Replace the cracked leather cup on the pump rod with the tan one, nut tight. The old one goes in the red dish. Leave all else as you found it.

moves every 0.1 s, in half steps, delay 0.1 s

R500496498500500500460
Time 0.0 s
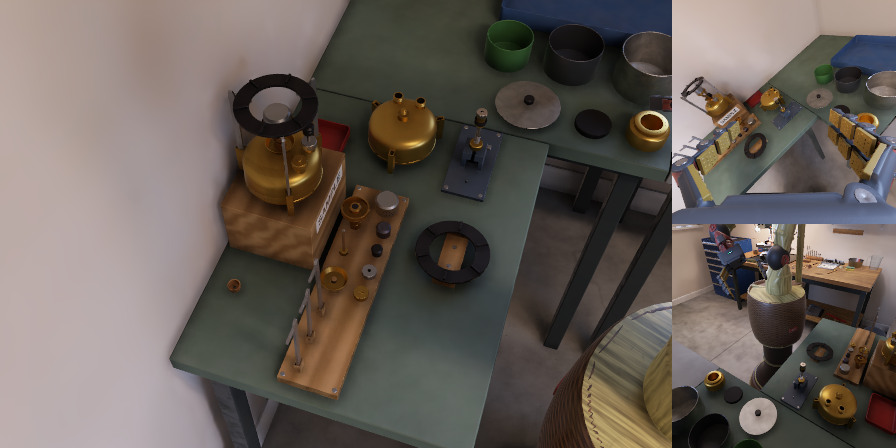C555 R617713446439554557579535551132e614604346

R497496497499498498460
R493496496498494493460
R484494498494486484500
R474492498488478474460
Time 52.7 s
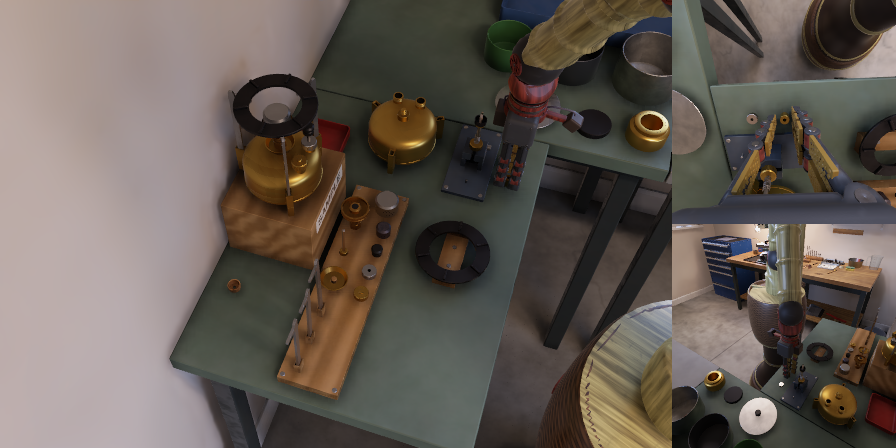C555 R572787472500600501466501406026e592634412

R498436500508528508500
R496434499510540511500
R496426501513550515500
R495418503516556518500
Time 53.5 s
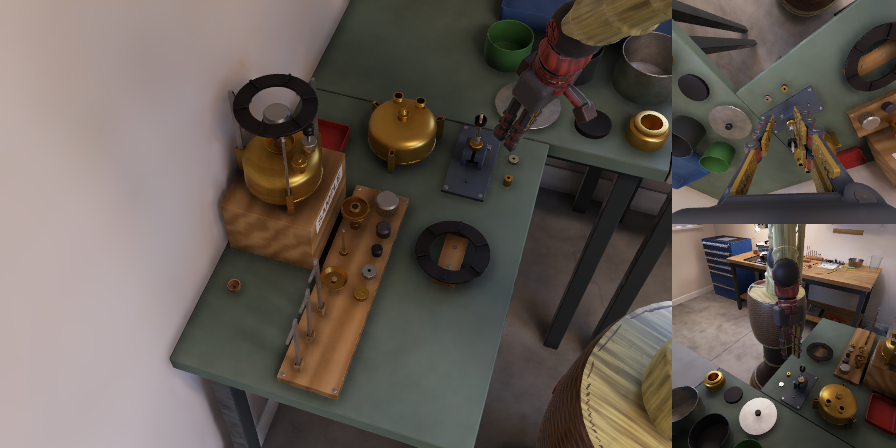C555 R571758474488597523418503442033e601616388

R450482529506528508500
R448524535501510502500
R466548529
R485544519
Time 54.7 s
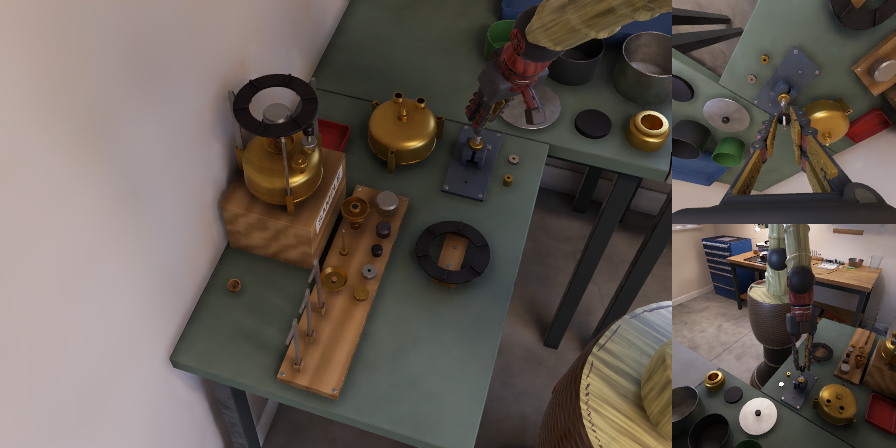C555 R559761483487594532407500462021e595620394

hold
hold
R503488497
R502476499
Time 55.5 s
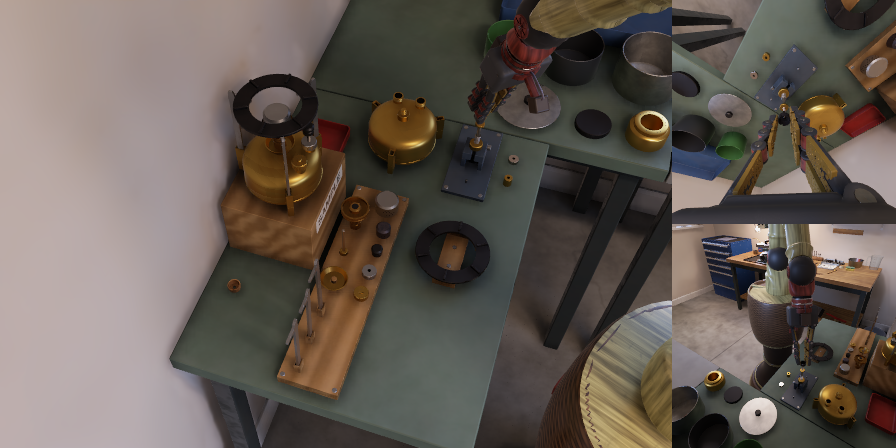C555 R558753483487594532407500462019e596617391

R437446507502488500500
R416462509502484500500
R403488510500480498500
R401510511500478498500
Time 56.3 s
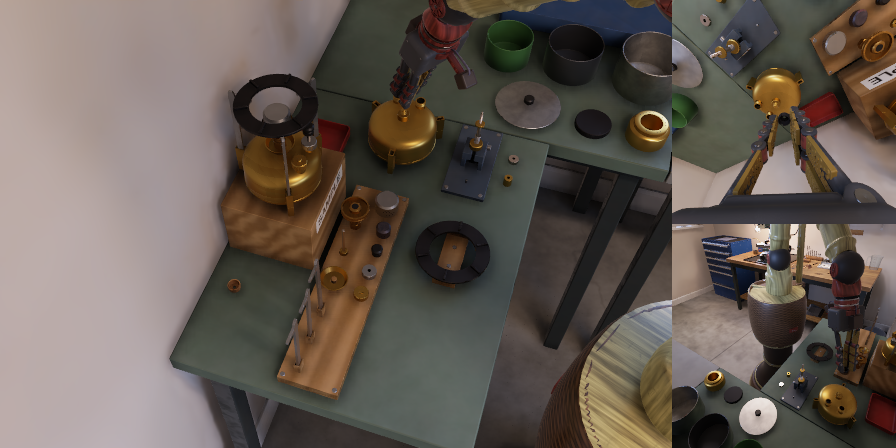C555 R523749488482594529420503440020e583622396

R409540509502480500500
R413548510502482500500
R420560508504484499500
R430566508504486501500
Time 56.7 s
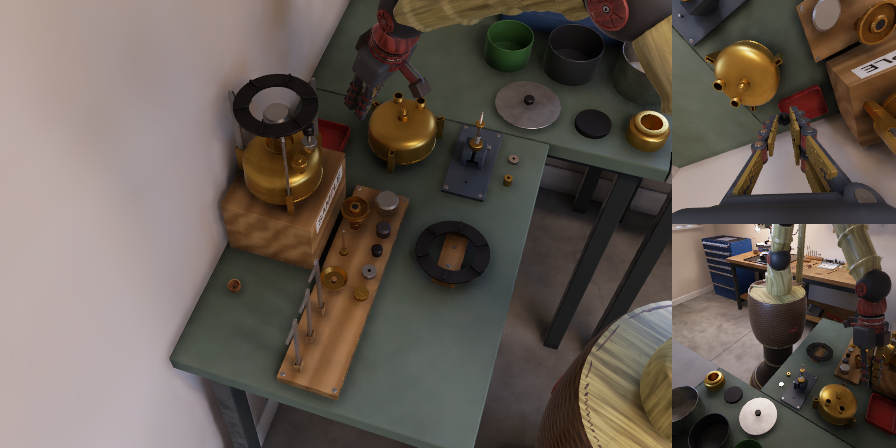C555 R504759490479594527429505429020e571631403

R444566503499486506500
R458556504496486509500
R475538502496490509500
R487524501
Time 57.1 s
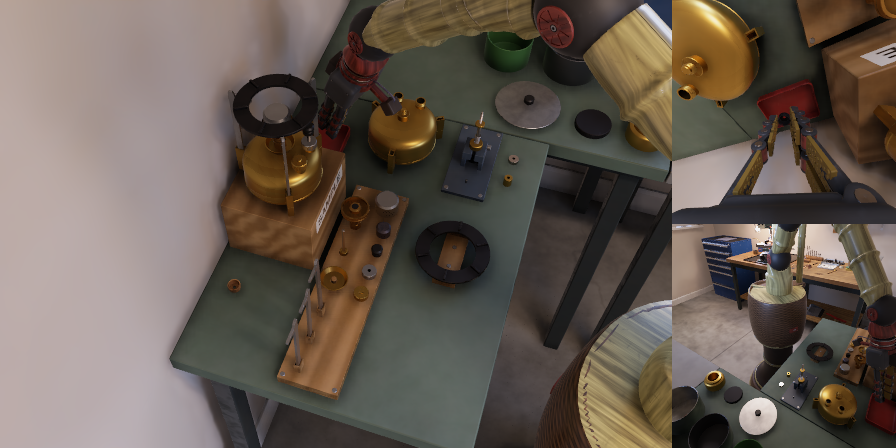C555 R492772492475594524436502423020e562642410

R496508501499498504500
hold
hold
hold
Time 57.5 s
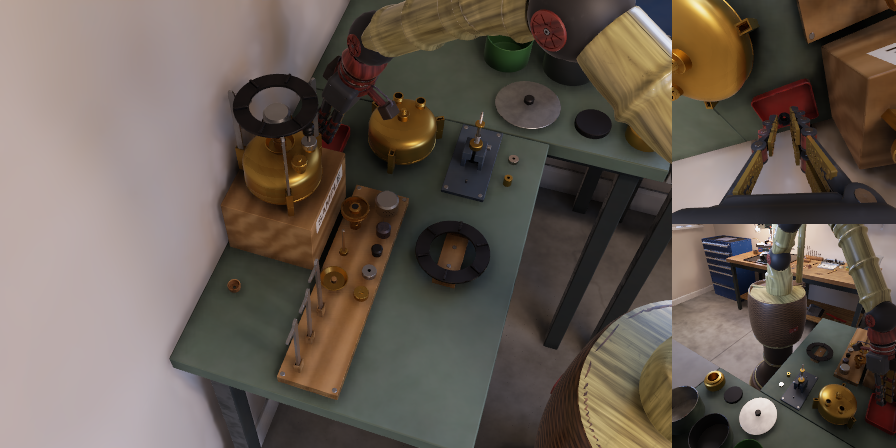C555 R490775492472593522438500422020e561645412

hold
hold
hold
R504496501
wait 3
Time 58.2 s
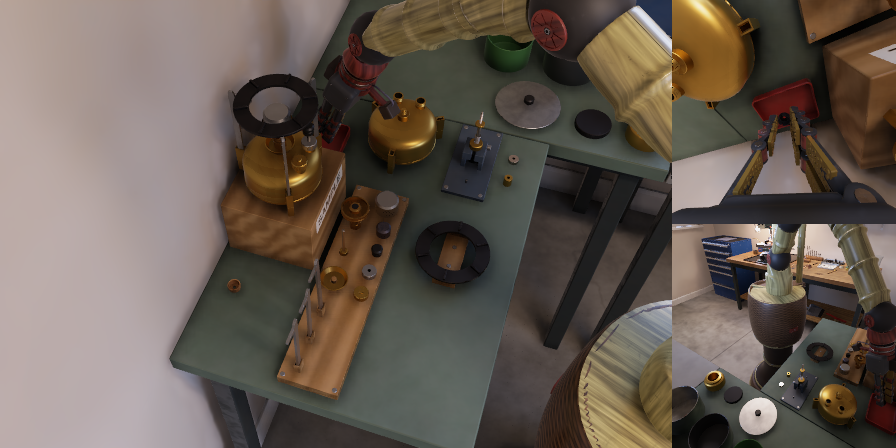C555 R491775492472593522438500422020e561645412

R498506501
R493518504
R488536507
R483546510
R490546506
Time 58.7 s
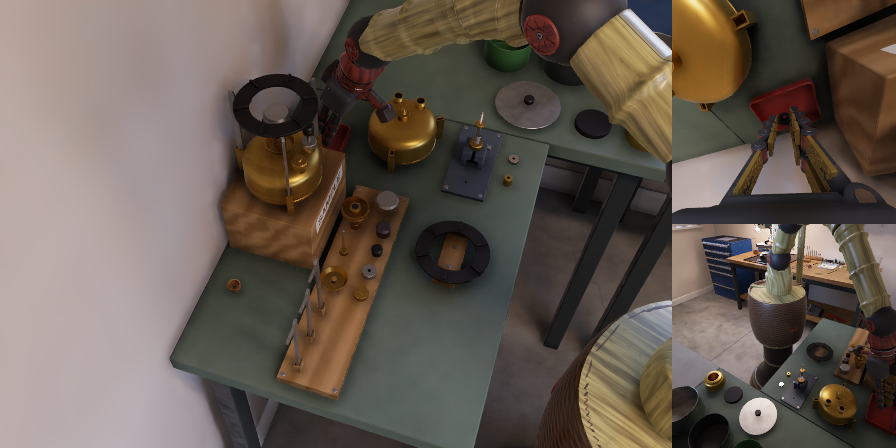C555 R489778493472593522438500422020e560649414

R498534501
R502516499
R502506499501500502513
hold
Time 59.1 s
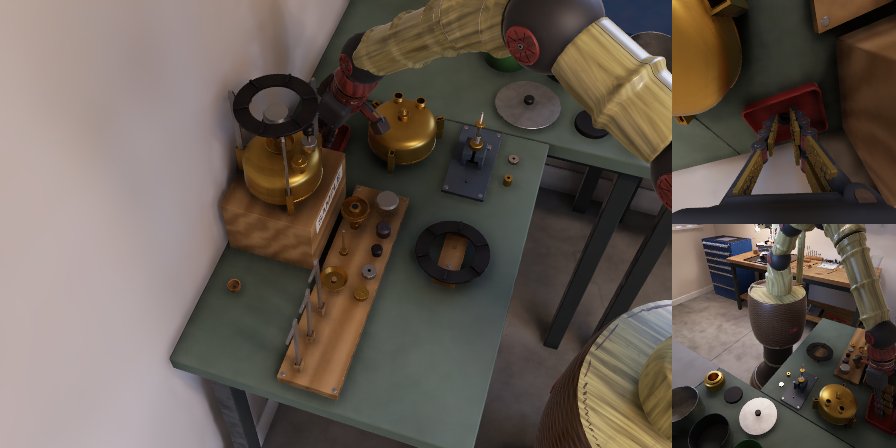C555 R487788494472594522438500422020e557654416

R502498499500500500500
hold
hold
hold
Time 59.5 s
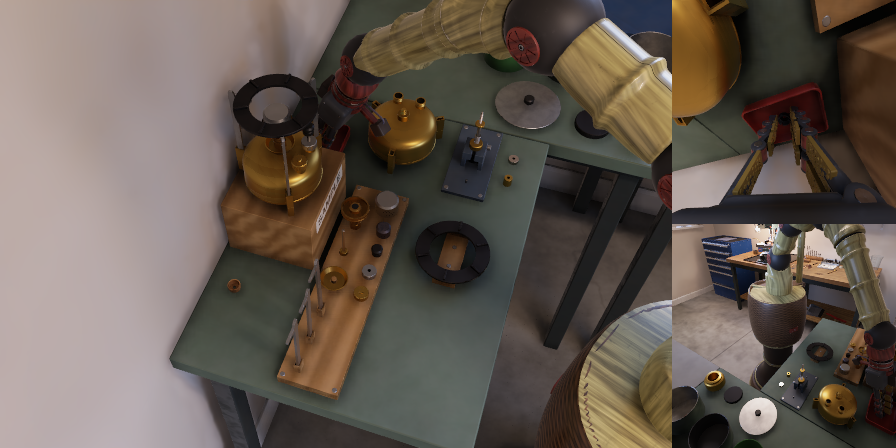C555 R487788494472593523438500422022e557655416

hold
R502498499
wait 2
R502486499
R505472497
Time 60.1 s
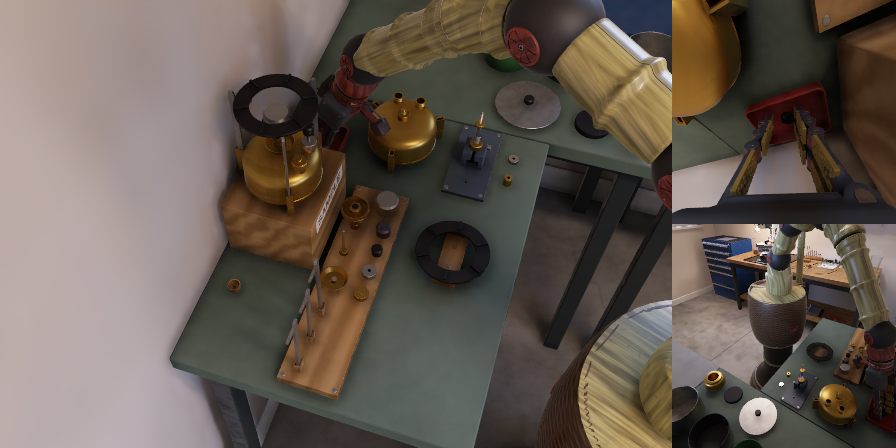C555 R487788494472593522438500422033e557655416

R512448493
R526430486502502500500
R545418476501504502500
R560416465501506504500
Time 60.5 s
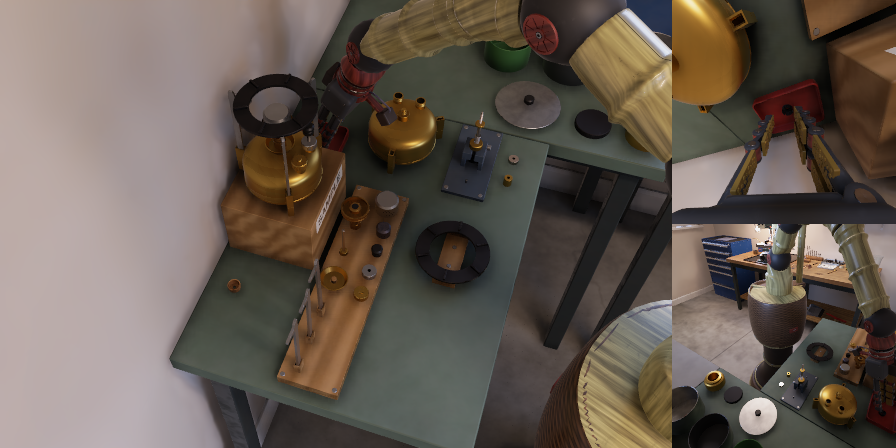C555 R491777492472593524437501422033e560647413

R566418456503506505500
R564420449
R554426437502502500500
R543432424500498500500
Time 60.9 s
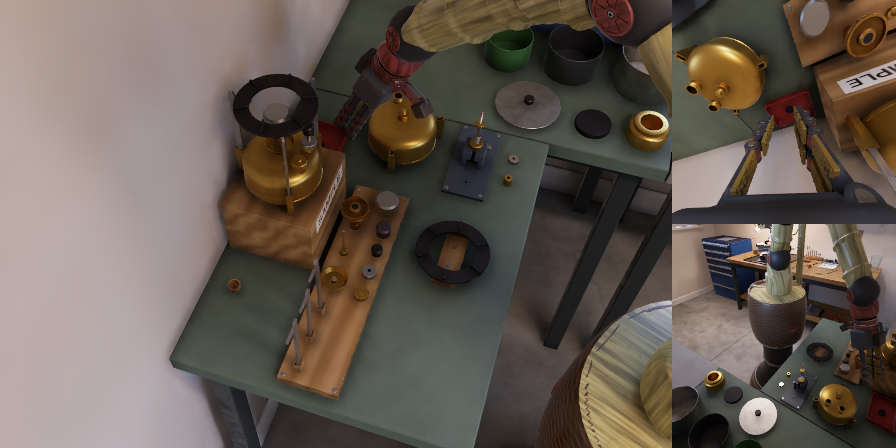C555 R504760482470591527434500425033e572631401

R532440409500494502500
R522448400500492502500
R512454398500490500500
R502456396499488498500
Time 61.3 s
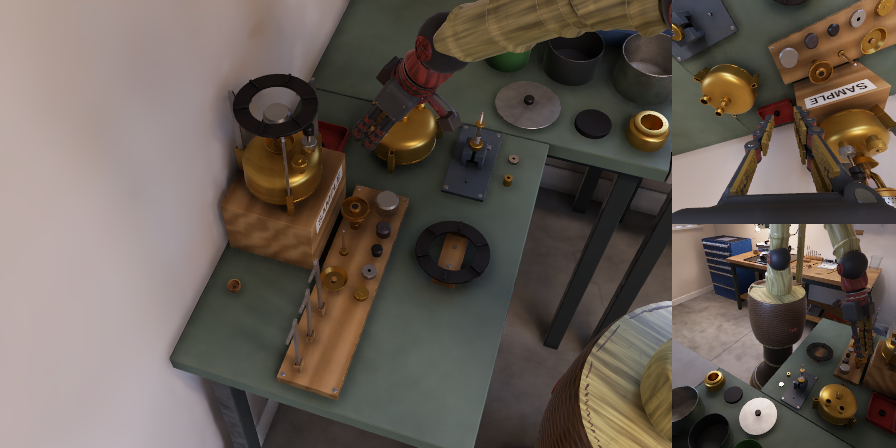C555 R509748463467591527437500422033e582619386

R490458395497488497500
R480460396497488497500
R464462399495488495500
R453466403494486492500
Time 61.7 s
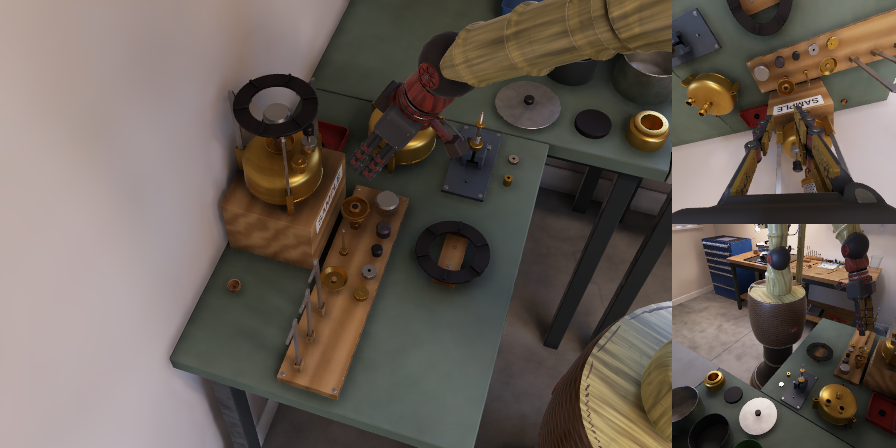C555 R506740442467591524444501417033e589612371

R442470408494486492500
R433476412494486492500
R425486418492486490500
R419496427492486490500
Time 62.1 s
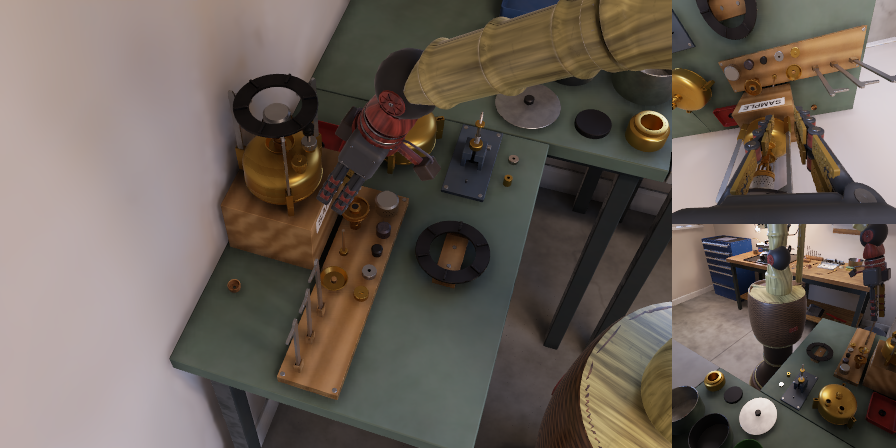C555 R493735423471594517452501412033e587610365

R414524447494488490500
R413548467494488490500
R419568487494488490500
R423576502496490493500
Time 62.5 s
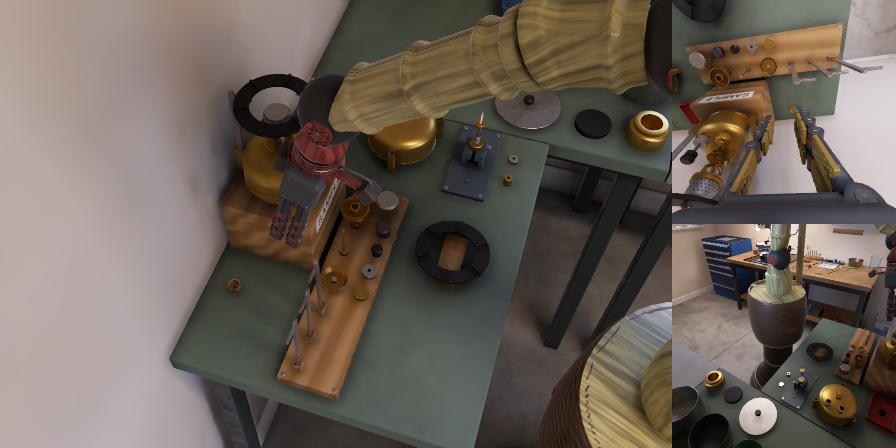C555 R478740413477597512459501409033e572615367

R431584506495490495500
R436586509497492495500
R444592511498494493500
R450594511497496495500
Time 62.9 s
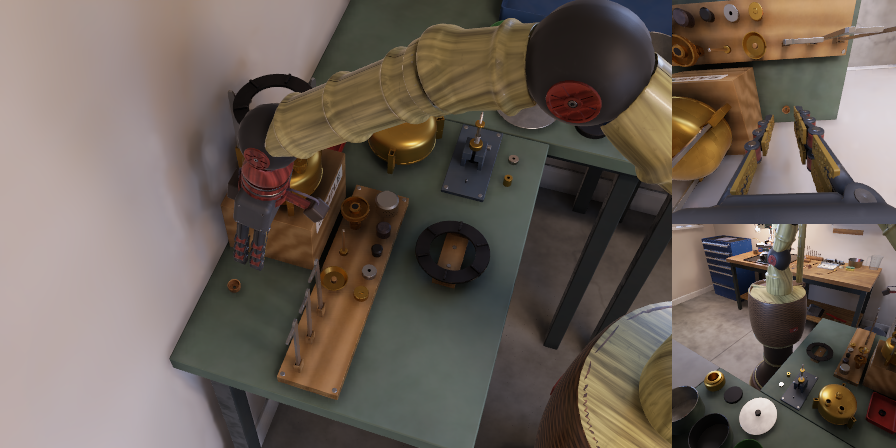C555 R460760415483598507465501406033e552628374

R458590511499498496500
R469576511499500498500
R480554507
R488532505500500500500
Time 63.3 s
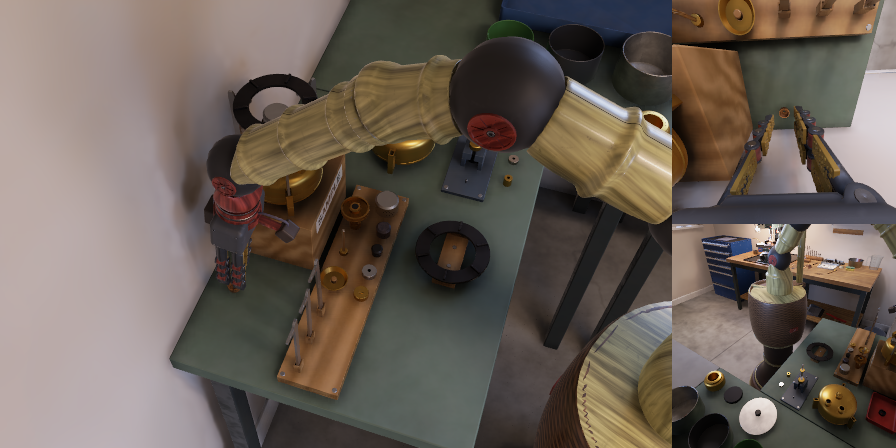C555 R452778417487599505466501406033e538643380

R496512501
hold
hold
hold
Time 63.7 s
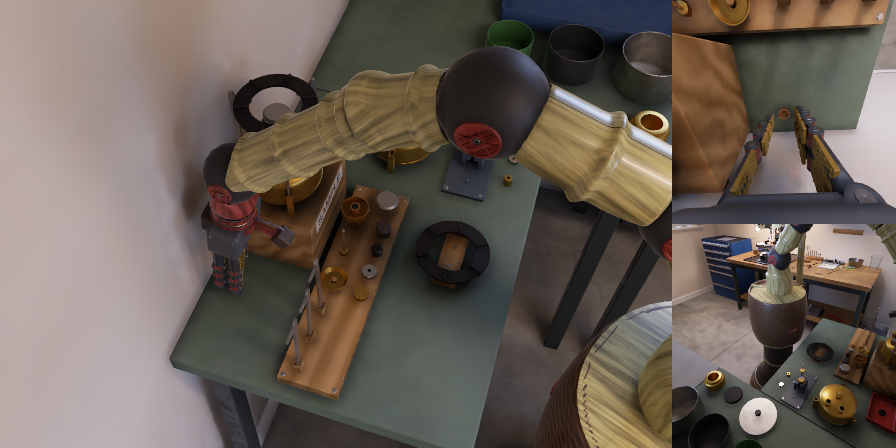C555 R451781418488599505467501406033e535647381

hold
hold
R500504502499500496500
R497510505496500491500
R495522505
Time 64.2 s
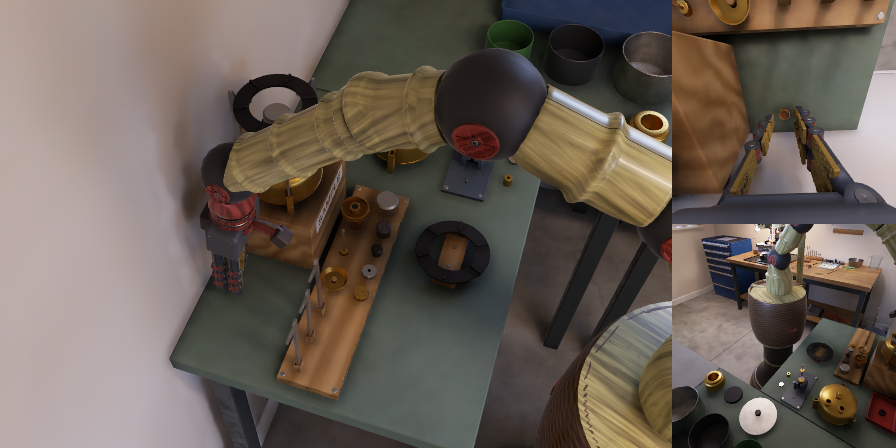C555 R451781418489599505467501406033e535648381

R497528503497500495500
R502526500
R502518500
R504510499
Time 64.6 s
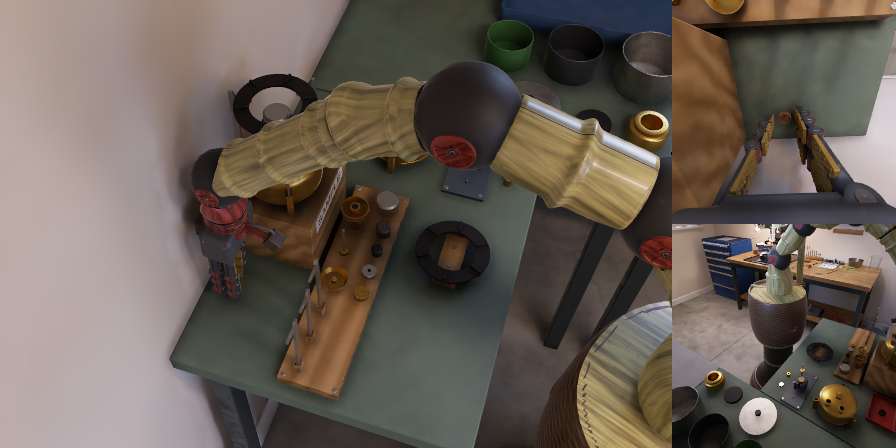C555 R449787419493600503467500406033e531654383

R504504499
hold
hold
R502496500500500500485
hold
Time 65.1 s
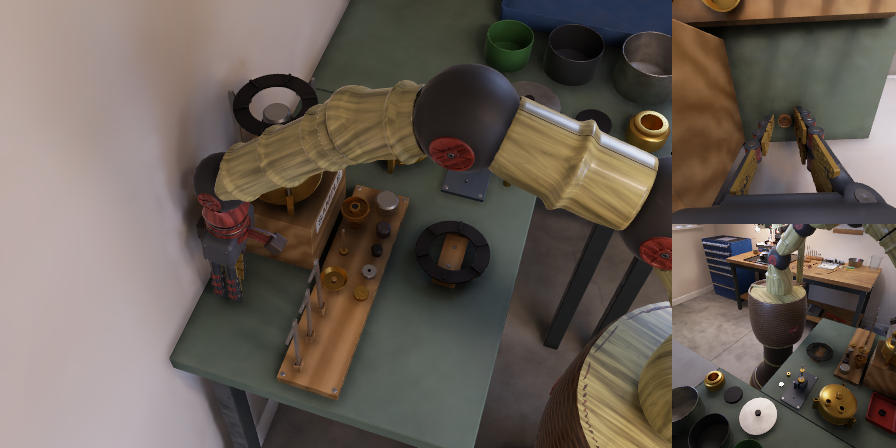C555 R450789419493600503467500406033e530655383

hold
hold
hold
hold
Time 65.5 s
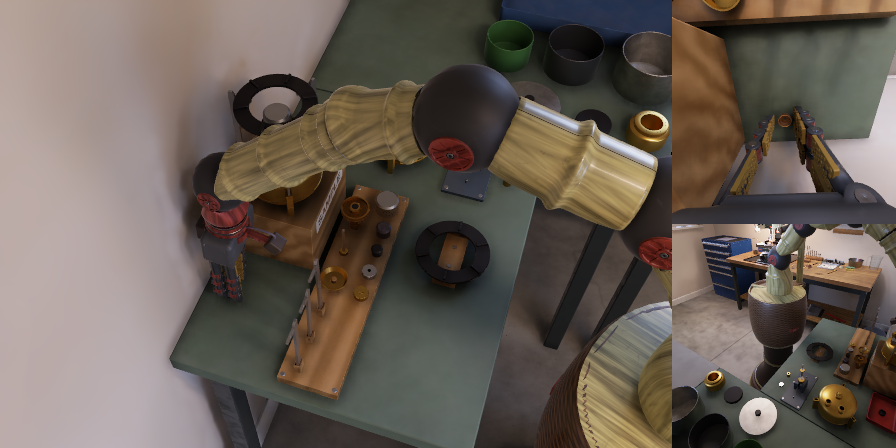C555 R449789419493600503467500406031e530655383

hold
hold
R502496499500500500497
hold
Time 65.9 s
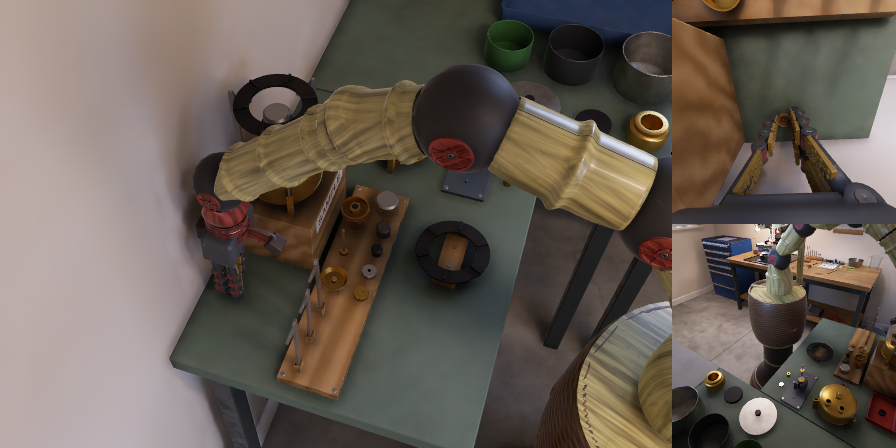C555 R449789419493600503467500406020e530655383

hold
R504496501
hold
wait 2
R502484500
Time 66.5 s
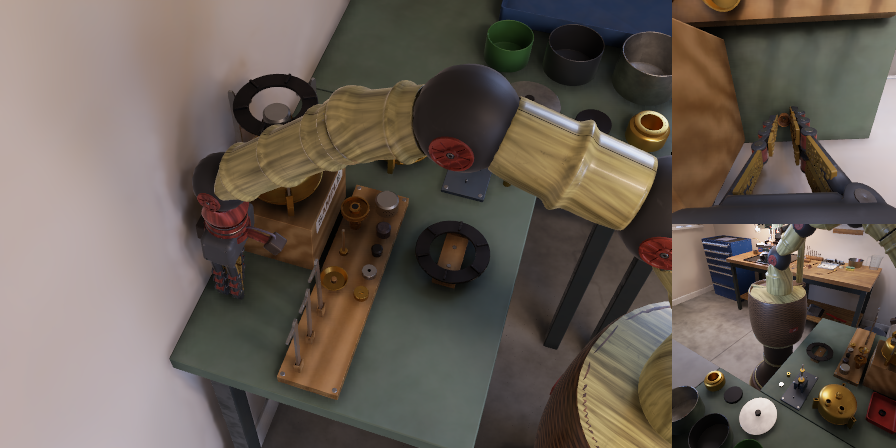C555 R450789419493600503467500406019e530655383

R504470499
R509448498501500502500
R518428494503500505500
R529408490502500509500
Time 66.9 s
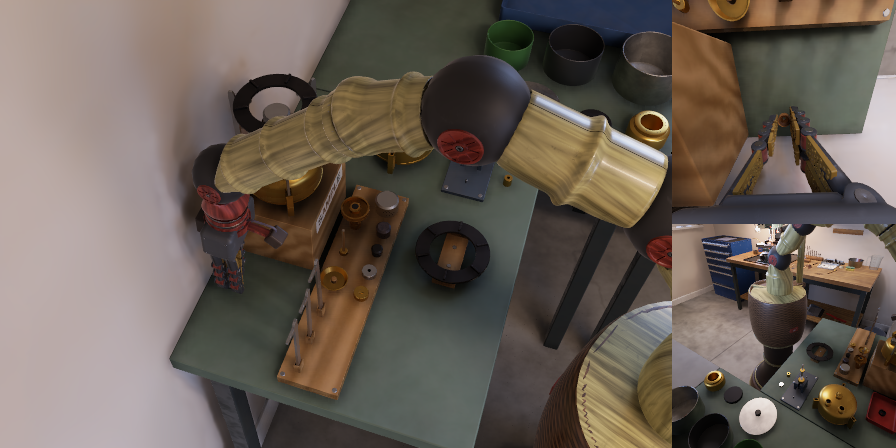C555 R450782418492600504467501406019e532651382

R542400487502500509500
R550400487504502509500
R556404489504504509500
R562408490502504509500
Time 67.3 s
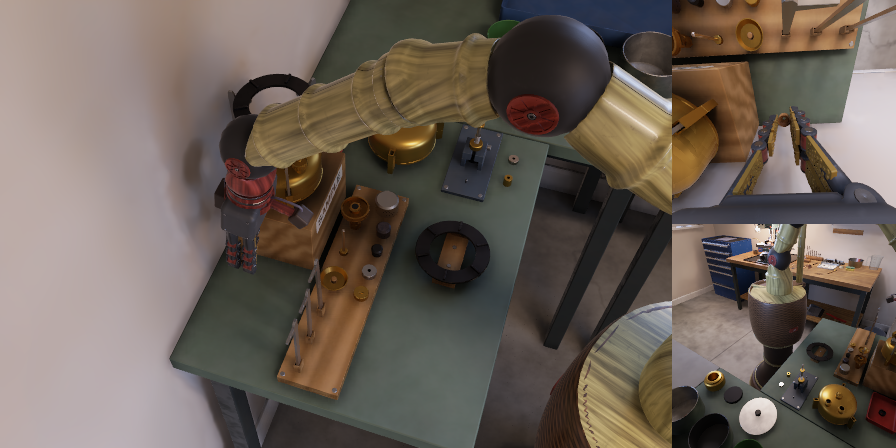C555 R459762416485599507466501406019e545635377

R567410493502506509500
R573414495502508507500
R577416498502508507500
R583426507502510507500
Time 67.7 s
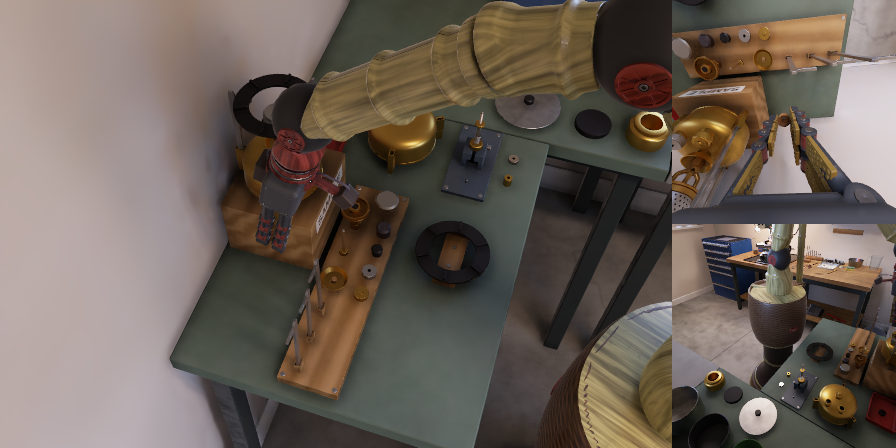C555 R473744414478597510461501408019e564620370

R588438519502512507500
R594462537502512507500
R595482551504512507500
R592502561505512505500e543486502
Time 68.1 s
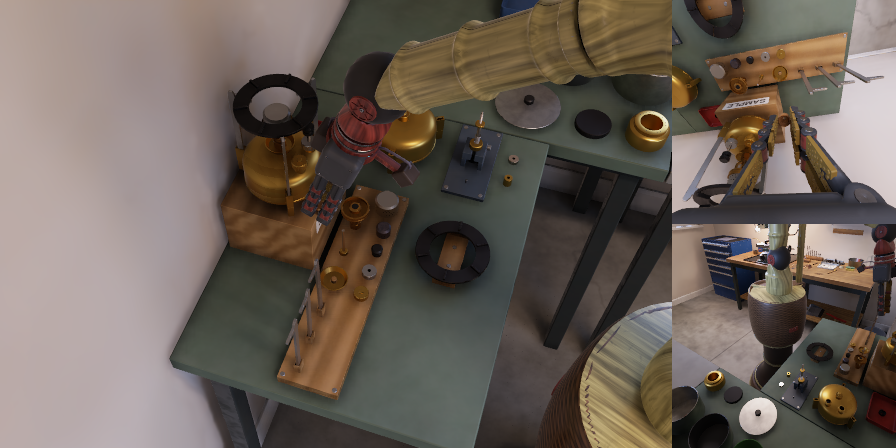C555 R491734419473595514454500411019e583610365

R589512566503512505500e531492507
R587516568503512505500e526496510
R587516568505510505500e524502512
R586514570503508503500e519504517
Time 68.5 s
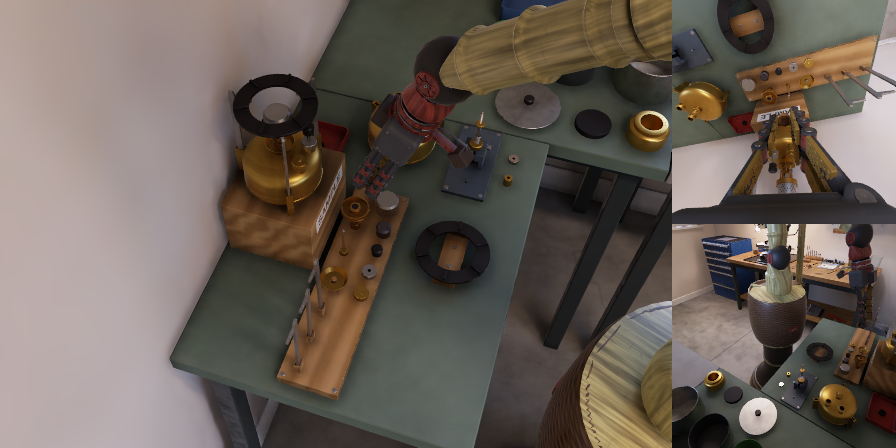C555 R509737432470593518447500415019e592608365

R586516572e510508525
R582516577499500494500e501508537
R580516579498496491500
R575516582497492487500
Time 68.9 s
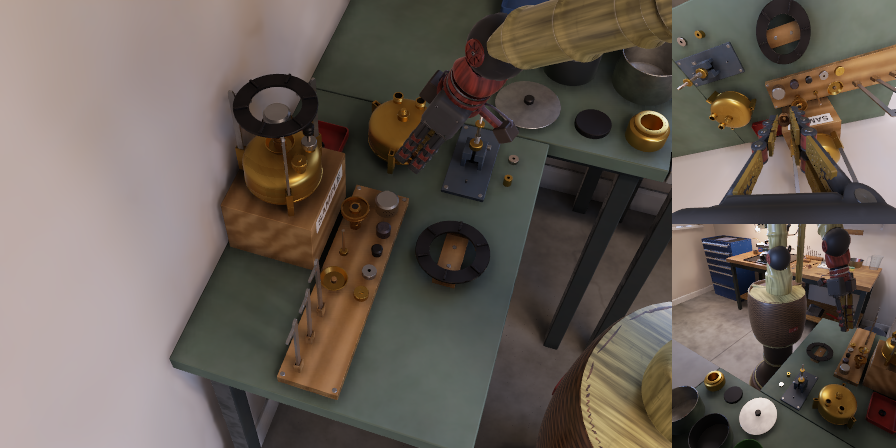C555 R525740445470593519445500416019e596609369

R575518582495488485500
R573516583492484482500
R572516585491482479500
R570516587491482479500
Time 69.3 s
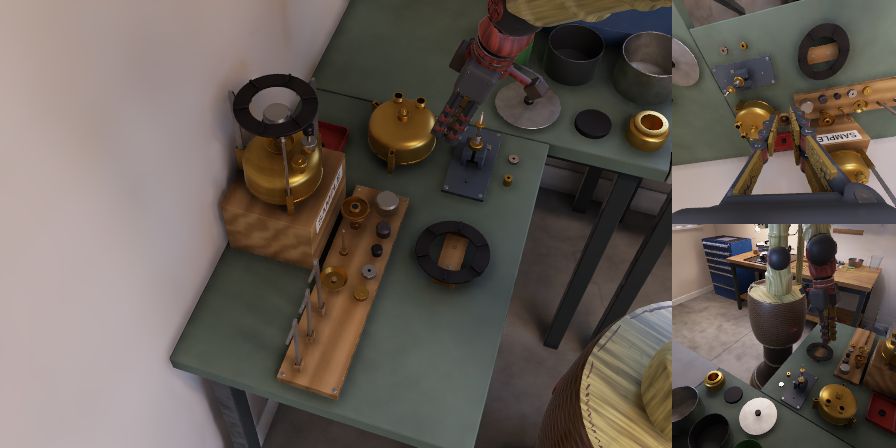C555 R542744464479597511454501411019e595612381

R566518584493482480500
R559524570494484482500
R547530554497490487500
R531528534
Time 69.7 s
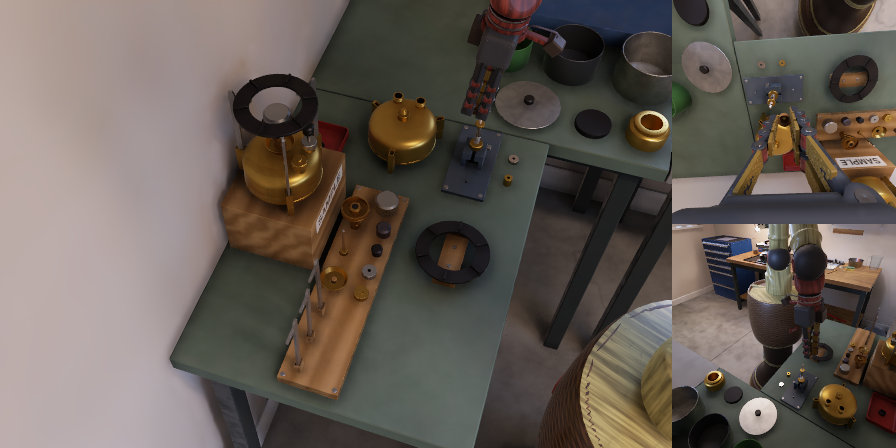C555 R555749481491600503465500406019e593619397

R516522518501498496500
hold
R500502498
R500496498502500500500
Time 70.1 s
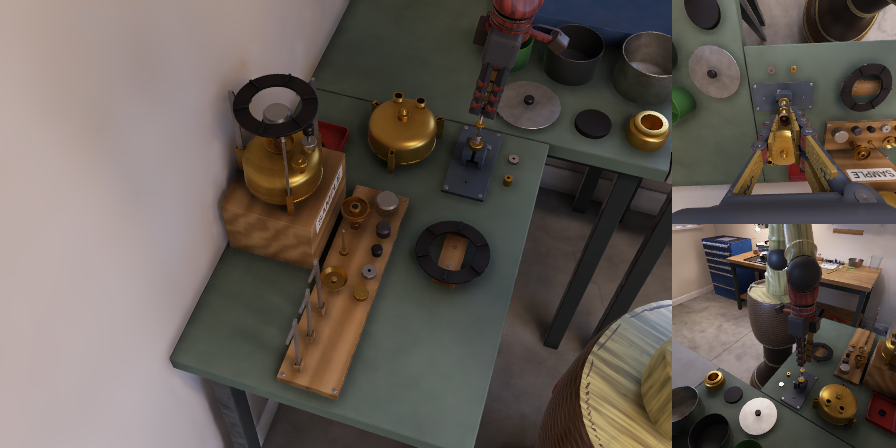C555 R558753485493600502467500406019e593622403

hold
R500496498
hold
hold
hold
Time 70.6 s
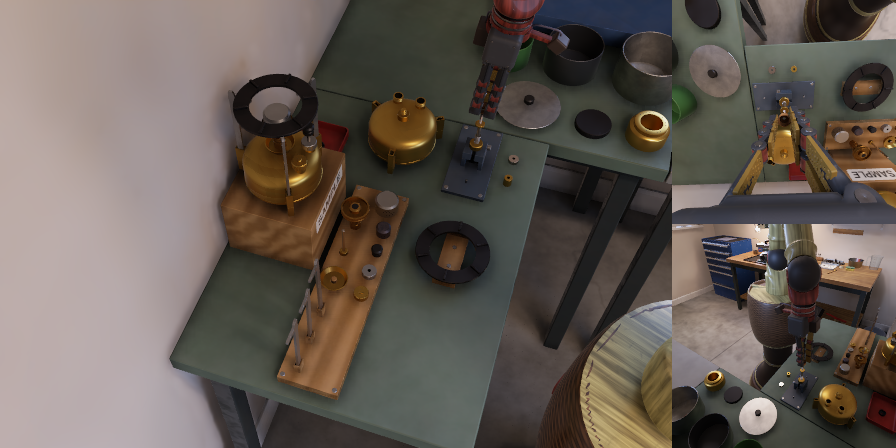C555 R558753485493600503467500406019e593622403

hold
R499496496
R497496495
hold
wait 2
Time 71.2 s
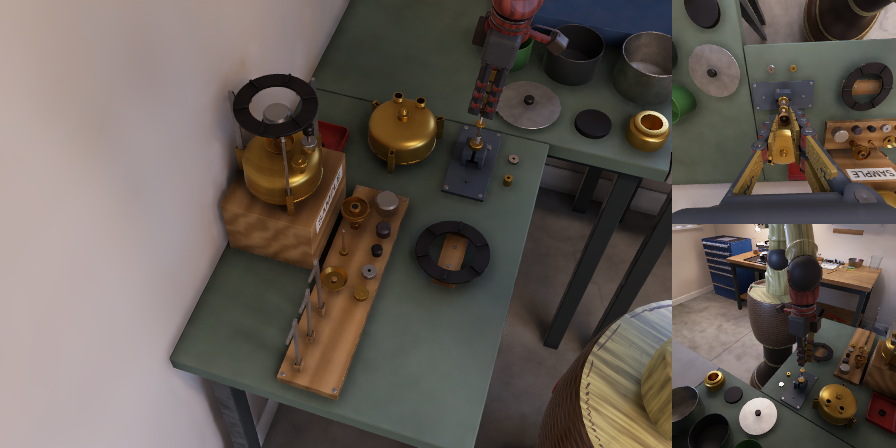C555 R558753484493600503467501406019e593622403

R500498498
R500502498
R500506498
R500506498
R500506498
